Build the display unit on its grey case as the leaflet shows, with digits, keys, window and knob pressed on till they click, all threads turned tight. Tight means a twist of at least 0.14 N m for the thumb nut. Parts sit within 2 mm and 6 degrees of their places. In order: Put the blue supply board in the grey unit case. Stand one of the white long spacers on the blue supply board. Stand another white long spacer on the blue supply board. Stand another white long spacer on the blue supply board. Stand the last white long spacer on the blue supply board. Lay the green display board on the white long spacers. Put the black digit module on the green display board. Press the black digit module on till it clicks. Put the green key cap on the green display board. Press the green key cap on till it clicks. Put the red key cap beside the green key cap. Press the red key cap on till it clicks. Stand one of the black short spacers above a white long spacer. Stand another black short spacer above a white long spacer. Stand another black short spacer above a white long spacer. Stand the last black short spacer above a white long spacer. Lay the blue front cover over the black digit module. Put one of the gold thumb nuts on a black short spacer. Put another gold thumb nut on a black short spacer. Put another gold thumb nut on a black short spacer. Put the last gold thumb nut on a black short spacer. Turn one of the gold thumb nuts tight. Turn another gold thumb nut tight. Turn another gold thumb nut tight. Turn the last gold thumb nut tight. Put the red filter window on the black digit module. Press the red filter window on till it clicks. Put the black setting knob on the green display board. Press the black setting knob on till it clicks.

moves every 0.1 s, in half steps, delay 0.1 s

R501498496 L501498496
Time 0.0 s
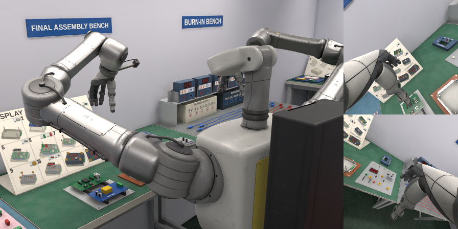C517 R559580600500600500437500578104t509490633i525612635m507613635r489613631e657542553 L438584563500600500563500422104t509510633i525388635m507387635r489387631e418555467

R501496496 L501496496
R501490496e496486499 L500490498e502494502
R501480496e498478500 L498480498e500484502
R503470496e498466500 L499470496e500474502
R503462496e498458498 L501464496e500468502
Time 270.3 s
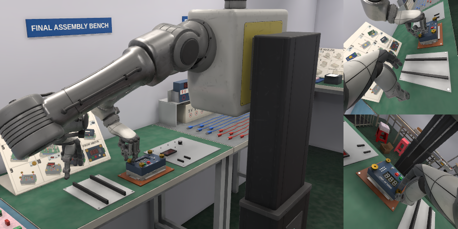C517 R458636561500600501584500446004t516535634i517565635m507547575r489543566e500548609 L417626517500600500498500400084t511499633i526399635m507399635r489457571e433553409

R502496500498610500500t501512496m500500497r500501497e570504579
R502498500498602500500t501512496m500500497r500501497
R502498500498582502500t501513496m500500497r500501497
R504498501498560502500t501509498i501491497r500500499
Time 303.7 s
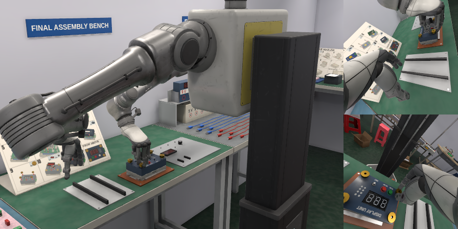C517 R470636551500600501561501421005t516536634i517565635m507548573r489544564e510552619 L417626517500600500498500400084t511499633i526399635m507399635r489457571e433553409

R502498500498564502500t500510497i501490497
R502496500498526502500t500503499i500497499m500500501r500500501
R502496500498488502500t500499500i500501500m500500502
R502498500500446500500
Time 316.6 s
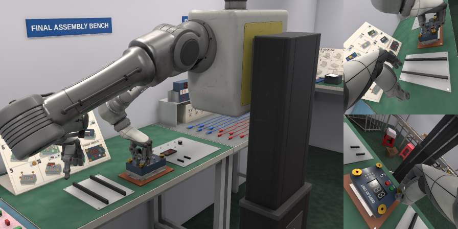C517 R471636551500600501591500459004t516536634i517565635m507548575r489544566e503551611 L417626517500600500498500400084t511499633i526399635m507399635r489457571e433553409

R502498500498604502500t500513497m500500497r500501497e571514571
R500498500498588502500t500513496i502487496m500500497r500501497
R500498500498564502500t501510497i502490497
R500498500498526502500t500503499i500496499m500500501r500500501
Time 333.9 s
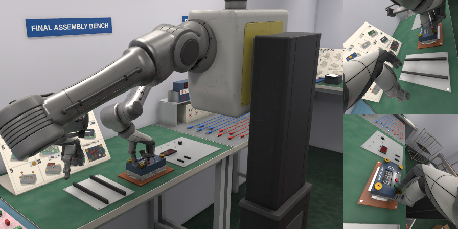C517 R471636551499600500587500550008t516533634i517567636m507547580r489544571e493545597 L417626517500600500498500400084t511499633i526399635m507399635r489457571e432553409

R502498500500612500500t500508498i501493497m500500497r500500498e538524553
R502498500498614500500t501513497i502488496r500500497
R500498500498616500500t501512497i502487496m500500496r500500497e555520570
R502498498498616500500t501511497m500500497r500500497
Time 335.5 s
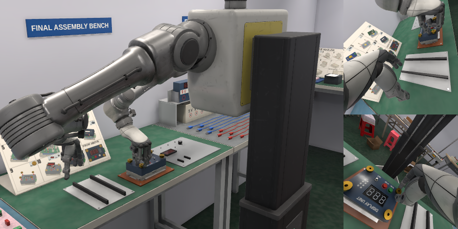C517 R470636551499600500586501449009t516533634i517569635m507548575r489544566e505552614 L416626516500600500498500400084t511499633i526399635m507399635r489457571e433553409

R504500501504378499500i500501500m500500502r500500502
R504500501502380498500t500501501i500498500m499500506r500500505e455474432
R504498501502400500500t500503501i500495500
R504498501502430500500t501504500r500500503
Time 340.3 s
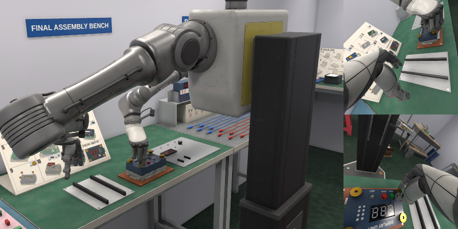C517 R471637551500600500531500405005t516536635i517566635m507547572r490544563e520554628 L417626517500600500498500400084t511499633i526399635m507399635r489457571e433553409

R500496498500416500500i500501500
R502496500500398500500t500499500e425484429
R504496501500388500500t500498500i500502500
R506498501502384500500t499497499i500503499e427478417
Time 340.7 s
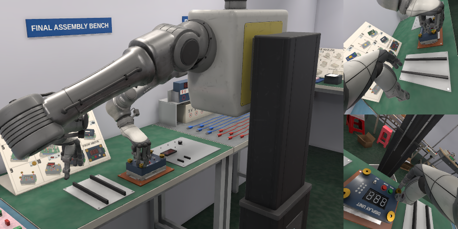C517 R470636551499600500579500438008t516534635i517569636m507548573r490543564e510553618 L416626517500600500498500400084t511499633i526399635m507399635r489457571e433553409

R506498501502382500500
R504498501502382500500t500498500i500501500m500500502r500500503
R502500500502386498500t500501500i499500500m500500507r500500507e455478432
R504500501504406499500t501504500i499498500
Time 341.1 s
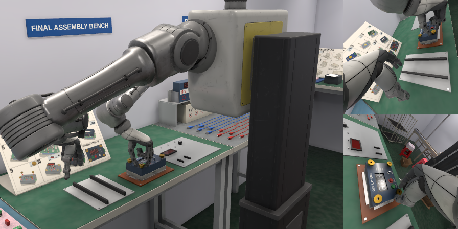C517 R470636551499600499599501515012t515531634i517572635m507547574r490543566e497549604 L417626517500600500498500400084t511499633i526399635m507399635r489457571e433553409

R504500501502436500500i499497500
R504498501502482500500t501504500
R502498500502528500500t500498500i500496500
R502498500500566500500i501496500
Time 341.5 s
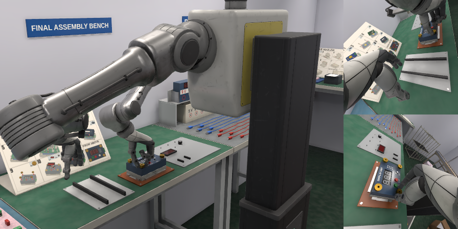C517 R470637551500600500591500541007t516534634i516569635m507547580r490543571e494546598 L417626517500600500498500400084t511499633i526399635m507399635r489457571e432553409

R504498501500582500500i500498500e525518535
R504498503500558500500t501507498i501495498
Rt501515496i501489496m500500497r500500497
Rt502519494i503484494
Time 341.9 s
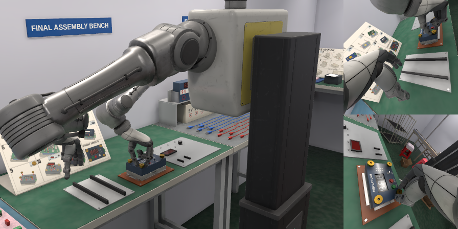C517 R471637551500600500600500503005t516535633i517566635m507548579r490543570e497549603 L417626517500600500498500400084t511499633i526399635m507399635r489457571e433553409

Rt501517495m500500497r500500497
R502498498t501516495m500500497r500500497
R502498498500506500500t503529488i505472487m500500497r500500497
R502498498500512500500t506542477i508459476m500500497r500500497
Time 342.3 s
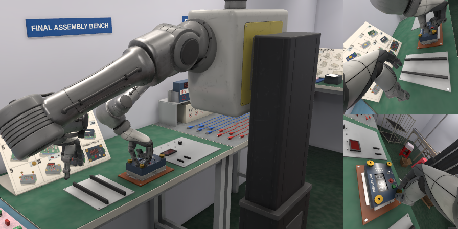C517 R470637551500600500600500503004t516536633i518566635m507548575r490543566e497549603 L417626517500600500498500400084t511499633i526399635m507399635r489457571e433553409

R502498498500524500500t506543476i509459475m500500497r500501497
R503498496498538502500t505542477i509459475m500500497r500501497
R503500494498554502500t505540478m500500497e521508530
R503504492498568500500t504535479i508461476m500500497r499501498
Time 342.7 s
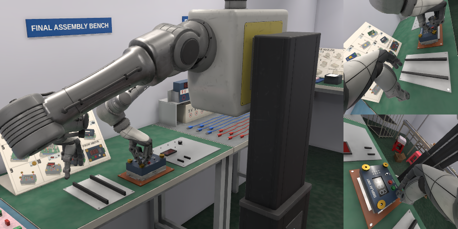C517 R470636552500600501598501482000t518545631i518563634m507548571r490544563e499549606 L417626517500600500498500400084t511499633i526399635m507399635r489457571e433553409

R501506492498576500500t505536478m500500497
R501506492498578500500t504535478m500501498r500501499
R501506494498578502500t504535478r500502499e550518551
R499506494498578502500t504535478
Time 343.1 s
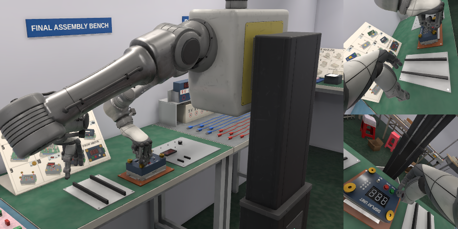C517 R471636551501600501576500435000t518545631i518563634m507548568r489546561e507552616 L417626517500600500498500400084t511499633i526399635m507399635r489457571e433553409

R497506493498572502500t504535479
R497506495498562502500t504535479
R496508497498546502500t504535479e536508528
R496508497497532504500t504535479
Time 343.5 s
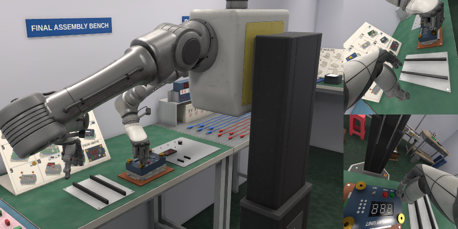C517 R471636551501600501536501407000t518545631i519563634m507549568r489547560e518553626 L417626517500600500498500400084t511499633i526399635m507399635r489457571e433553409

R496508499498518502500t505535479
R496508499498508502500t505535479
Rt505535479
Rt504535479
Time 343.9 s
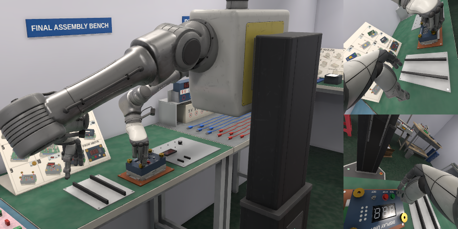C517 R471636551501600500529500404000t518545631i519563634m507549568r489547560e520554628 L417626517500600500498500400084t511499633i526399635m507399635r489457571e432553409

R500500500500500500500t504535479
Rt504535479
Rt505535479
Rt505535478
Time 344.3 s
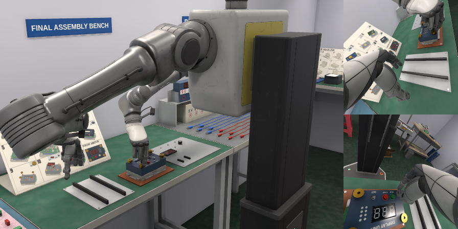C517 R471636551502600501529500404000t518545631i519562634m507549568r489547560e520553628 L417626517500600500498500400084t511499633i526399635m507399635r489457571e432553409

Rt505535478
R502498500500500500500t505535478
Rt505535478
Rt505536478
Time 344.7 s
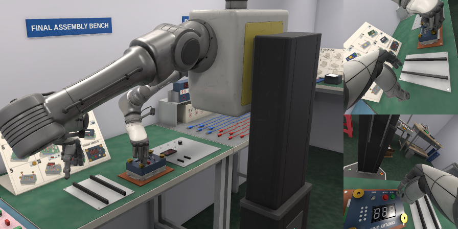C517 R472636551502600501529500404000t518545631i519562634m507549568r489547560e520553628 L417626517500600500498500400084t511499633i526399635m507399635r489457571e432553409

Rt505536478
R504498501500500500500t505536478
Rt505536478
Rt504535478
Rt504535478
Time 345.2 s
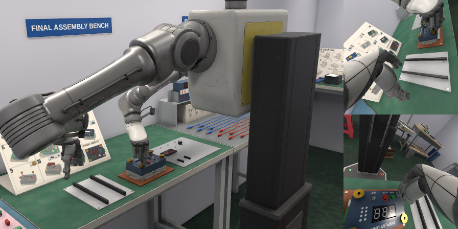C517 R472636551503600501529500404000t518545631i518561633m507549568r489547560e520553628 L417626517500600500498500400084t511499633i526399635m507399635r489457571e433553409

Rt504535480i507463477
Rt502526487i504472485m500500502r500499502
Rt499504498i500491497m499499504r500497507
Rt498489502i498507501m499499510r500499507
Rt497486503i497509502m500499506r500498508
R500500500t497485503i498511502
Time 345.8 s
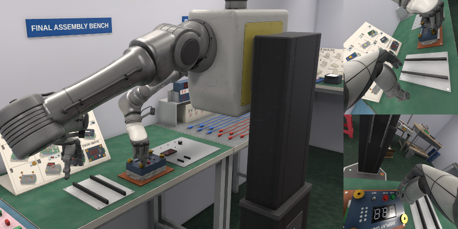C517 R472635551503600501529500404000t518543631i518561633m507548573r489545566e520553628 L417626517500600500498500400084t511499633i526399635m507399635r489457571e433553409

Rt499492501i499505501m500500502
Rt500499500i500501500
Rt500502500i500499500m500500502
Rm500500502
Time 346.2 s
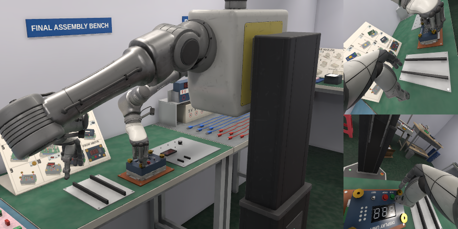C517 R472636551503600501529500404013t515530634i516571635m507547578r489543571e520553628 L417626517500600500498500400084t511499633i526399635m507399635r489457571e433553409

hold
R502498500500498502500t500499500
R498502498497494506500t500499500m500500501
R495504495497482506500
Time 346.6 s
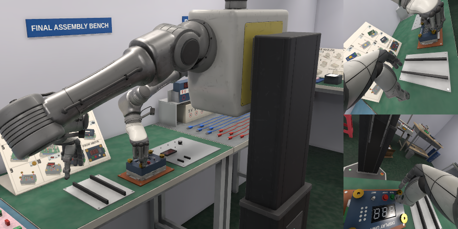C517 R472636551502600501530500405011t515531634i516570635m507547579r489543571e520553628 L417626517500600500498500400084t511499633i526399635m507399635r489457571e433553409

R497504495500458502500
R498500498500436500500t500502500i500498500
R502498498500438500500t501505500i501495500
R502498500500452500500
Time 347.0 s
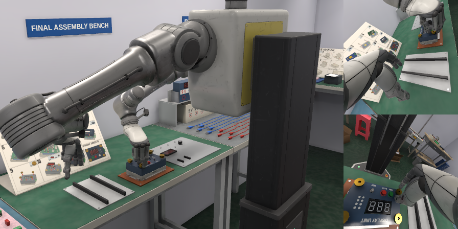C517 R471637551500600500554500416011t515531634i516570635m507547580r489543571e514554623 L417626517500600500498500400084t511499633i526399635m507399635r489457571e433553409

R504500501502472500500t501505500i501495500
Rt500501500i500498500
Rt500506498i500493498m500500499r500500499
Rt501511496i501489496m500500496r500500497
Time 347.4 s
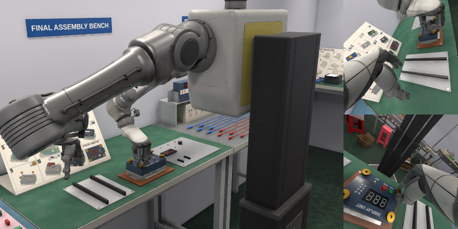C517 R470637550500600500572500430006t516534635i517566636m507547580r489543571e510553618 L417626517500600500498500400084t511499633i526399635m507399635r489457571e433553409

R502500500500502500500t502519493i503482493
R502498500500504500500t503533486i506469485m500500497r500500497
R504498501500510500500t506544476i509458474m500500497r500500497
R504498501500524500500t506544475i509457473m500500497r500500497e512498514
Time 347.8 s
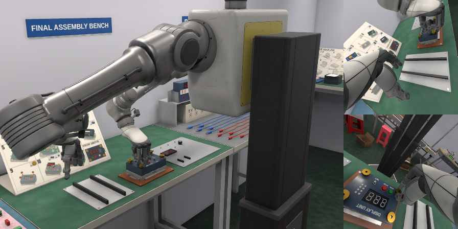C517 R470637550500600500571500429004t516536634i517565635m507547576r489543568e510553618 L417626517500600500498500400084t511499633i526399635m507399635r489457571e433553409

R504498503500534500500t506545475i509457473m500500497r500501497
R504498503500532500500t506545475m500500497r500501497
R504498501500524502500t506544475i509456472m500500497r500501497
R504498501500514502500t506544475m500500497r500501497
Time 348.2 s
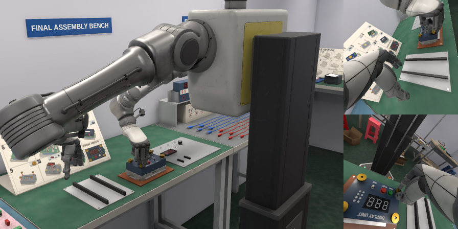C517 R470637551500600500557500418003t516537634i518565635m507548573r489544564e513553622 L417626517500600500498500400084t511499633i526399635m507399635r489457571e433553409

R504498501500506500500t506544475m500500497
Rt506544475m500501497r500501499
Rt506544475r500501499
Rt504535484i506465482
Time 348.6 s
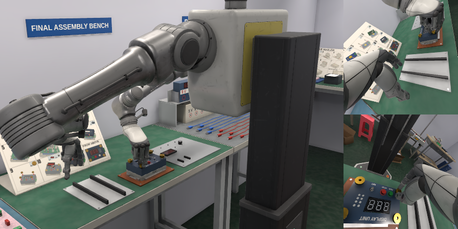C517 R470637551500600500552500414003t516537633i518565635m507548568r489546561e515554623 L417626517500600500498500400084t511499633i526399635m507399635r489457571e433553409

Rt501513496i502487496m500500501
Rt500500499i500501500m500499501r500499501
Rt500500499
Rt500500499i499501500
hold
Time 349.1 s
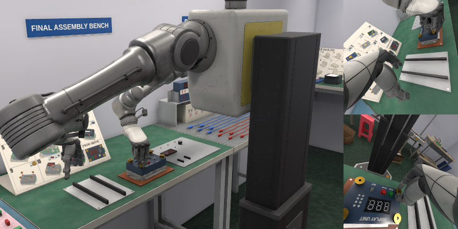C517 R471637551500600500551500414006t516535633i518567635m507548569r489545561e515554623 L417626517500600500498500400084t511499633i526399635m507399635r489457571e433553409

Rt500498500i500502499
Ri500502499
Rt499498500i500502499
Rt500498501i499502501m499499512r500498510
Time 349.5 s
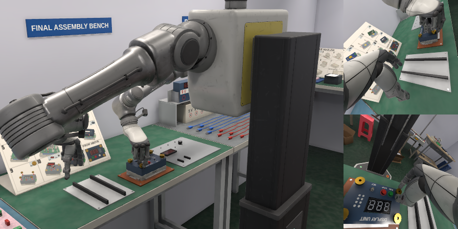C517 R471637551500600500551500414009t516533633i517569635m507548569r489545561e515554623 L417626517500600500498500400084t511499633i526399635m507399635r489457571e433553409

Rt500504500i500496500m499499511
R502496500t501511498i501490498m500500502r500500506
R502484500t500507498i500493498m500501501
R504472503500498500500t499499500i499501500m500501502r500500501
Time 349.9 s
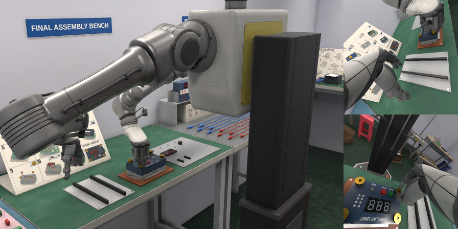C517 R470636551500600500551500414005t516536633i517567635m507547576r489544570e515554623 L417626517500600500498500400084t511499633i526399635m507399635r489457571e433553409

R506468513500486500500t499493501i499506501m500500502
R510474528500472500500m500500502
R512480549500452500500
R515484567500432500500e481470495
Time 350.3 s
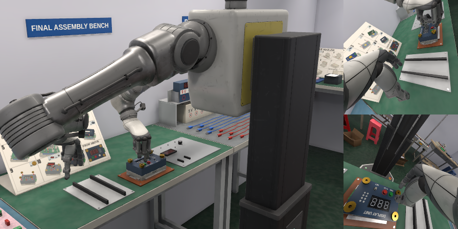C517 R471631555500600500562500422012t515530634i516571635m507547579r489543571e514550625 L417626517500600500498500400084t511499633i526399635m507399635r489457571e433553409

R519490582500416500500e477468492
R519494590500408500500e479468492
R520498586502412498500
R517500578502422498500
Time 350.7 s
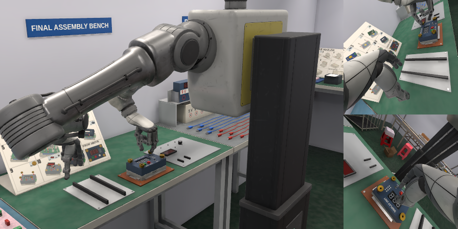C517 R474629572499600499595501470014t515530634i516572635m507547580r489543571e511544625 L417626517500600500498500400084t511499633i526399635m507399635r489457571e433553409

R515508557502444498500
R510510536502464500500
R508508515502482500500
hold
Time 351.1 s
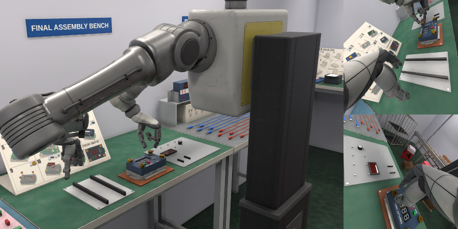C517 R477631582500600499600500506014t515530634i516572635m507547580r489543571e511542625 L417626517500600500498500400084t511499633i526399635m507399635r489457571e433553409

hold
R502498500502500500500
hold
hold
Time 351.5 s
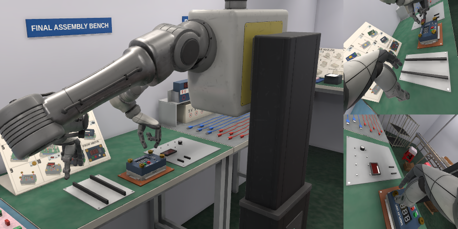C517 R477631582500600500600500507014t515530634i516572635m507547580r489543571e511541625 L417626517500600500498500400084t511499633i526399635m507399635r489457571e433553409

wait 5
R502510500
R502520500
R504524501
R502520500t500502500i500498500
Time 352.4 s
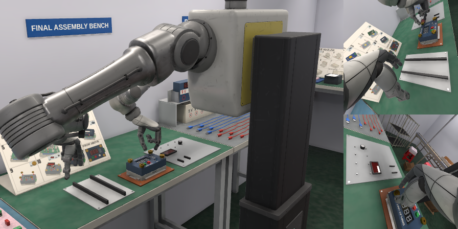C517 R477634582500600500600500506014t515529634i516572635m507547580r489543571e511543624 L417626517500600500498500400084t511499633i526399635m507399635r489457571e433553409

R502512500t501505500i500495500
Ri500495500
Rt500504500i500495500
Rt501503500i501495500
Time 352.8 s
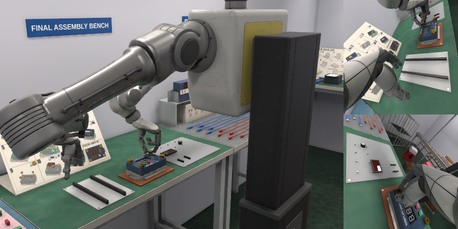C517 R477636582500600500600500506007t516534634i517567636m507547580r489543571e511545623 L417626517500600500498500400084t511499633i526399635m507399635r489457571e433553409

Rt500501500i500498500
Rt500505499i501494498m500500499r500500499
Rt501509497i502490496m500500496r500500497
Rt501511497i502489496
Rt501512497i501489497m500500497r500500497
Rt501511497m500500497r500500497
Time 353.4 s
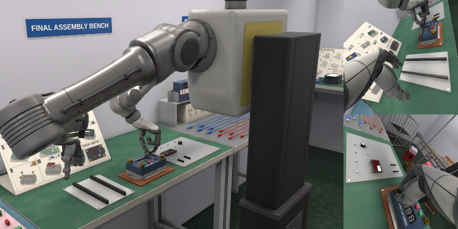C517 R477636582500600500600500506005t516535634i517565635m507547576r489543568e511545623 L417626517500600500498500400084t511499633i526399635m507399635r489457571e433553409

Rt501511497m500500497r500500497
Rt501511497m500500497r500501497
R504498501500502500500t501513496i502487496m500500497r500501497
R504498501500516500500t501514495i502486495m500500497r500501497
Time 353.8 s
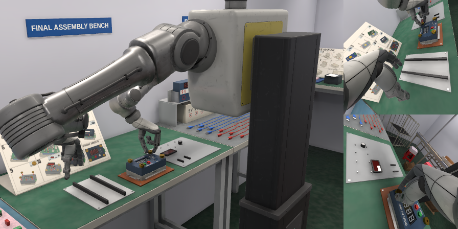C517 R477636582500600500600500506005t516535634i517565636m507547573r489544564e511545623 L417626517500600500498500400084t511499633i526399635m507399635r489457571e433553409

R502498500500536500500t501514495m500500497r500501497e511502510
R502498500500566502500t501514495m500500497
R502498500500590502500t501514496m500501497r500501498
R504498501498592500500t501515496r500501499e552512539
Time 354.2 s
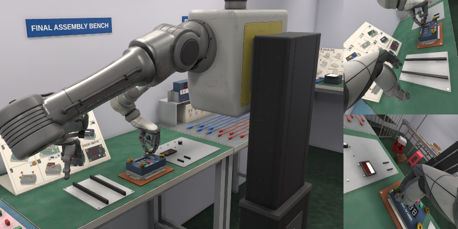C517 R477636582500600501596500473005t516535634i517564635m507547569r489545561e514546626 L417626517500600500498500400084t511499633i526399635m507399635r489457571e433553409

R504498501498578500500t501511497i502490497
R502498500498532500500t500504499i500497499m500500501
R502498498500482502500t500499500i500501500m500499501r500499501
R502498498500434502500
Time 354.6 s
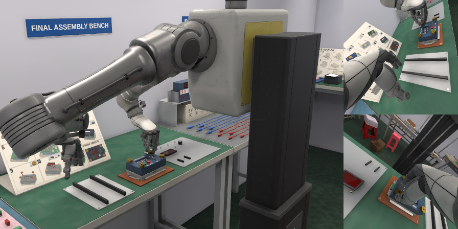C517 R477636582500600500579500439006t516534634i517565636m507548568r489546560e522548632 L417626517500600500498500400084t511499633i526399635m507399635r489457571e433553409

R502496498500402500500t500499500e442486456
R502496500500388500500i500501500
R504498501502388500500t500503499i500497499m499500511r500498510e446478457
R504500501502406500500t501508498i501491497m499500510r500499509
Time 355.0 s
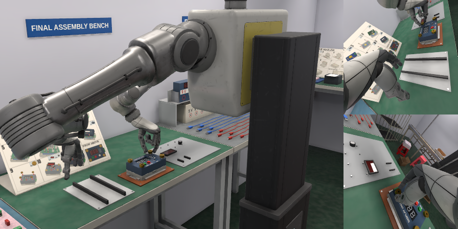C517 R477636582500600499600500501008t516533634i517567636m507547569r489545562e513545625 L416626516500600500498500400084t511499633i526399635m507399635r489457571e433553409

R504500501502434500500t501513497i502487496m500500504r500500503
R502500500502480500500t501515496i502486496m500500497r500500497
R504498501502522500500t501514496r500500497
R502498500500564500500t501514496m500500497r500501497
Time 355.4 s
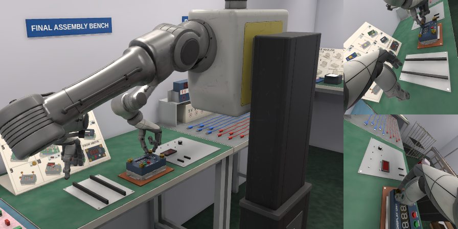C517 R477636582500600500595500531005t516535634i517564635m507547575r489544566e508543622 L417626517500600500498500400084t511499633i526399635m507399635r489457571e433553409

R502500500500594500500t501514496m500500497r500501497e532518526
R502498500500610500500t501514496m500500497r500501497
R502498500498614500500t501514496m500500497r500501497
R502500500498614502500t501514496m500500497e568514552
